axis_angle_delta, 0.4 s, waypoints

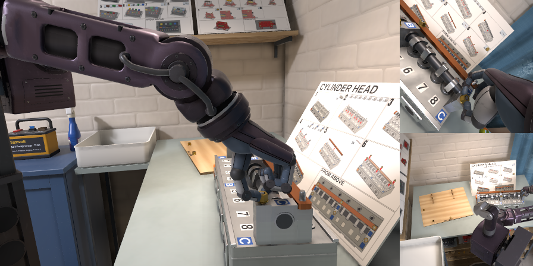R 78 -657 131, 0 1 -100, 77 -64 -1, 1, tips 8 29 90, 22 47 92, 5 38 58, -8 33 53, -18 33 48. Base. Camera -214 -808 294, 74 64 -21, 65 -76 -5

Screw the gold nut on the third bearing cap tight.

position: 0.0 0.0 -0.1; rotation: 0.30 0.94 -0.15 0.1; gripper: 0.0; thumb: 0.8 0.4 -0.3; index: -0.6 -0.5 -0.3; middle: 0.0 0.0 -0.1; ring: 0.0 0.0 0.0; little: 0.0 0.0 0.0
